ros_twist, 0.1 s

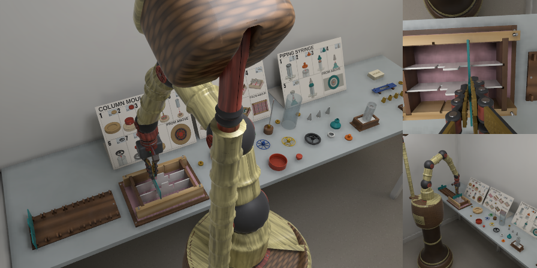R 538 -118 149, 0 1 -100, 43 90 1, 3. Base. Camera -242 515 1317, 46 -55 -69, -77 -64 0

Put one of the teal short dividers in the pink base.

twist: {linear: {x: 0.002, y: 0.001, z: -0.005}, angular: {x: 0.00, y: 0.00, z: 0.00}}
gripper: {position: 0.000}
cmd_vel: {linear: {x: 0.000, y: 0.000}, angular: {z: 0.00}}
